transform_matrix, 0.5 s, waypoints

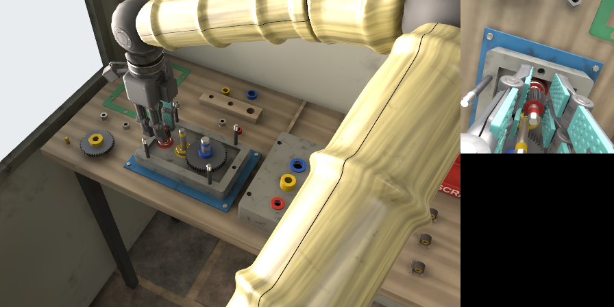R 668 -39 72, -1 -1 -100, 96 -27 -1, 22. Camera 116 -295 707, 62 12 -77, 20 -98 0
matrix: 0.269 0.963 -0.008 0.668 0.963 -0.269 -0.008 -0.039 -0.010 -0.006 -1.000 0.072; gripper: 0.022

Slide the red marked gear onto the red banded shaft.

matrix: 0.268 0.963 -0.005 0.668 0.963 -0.269 -0.008 -0.039 -0.009 -0.003 -1.000 0.057; gripper: 0.000
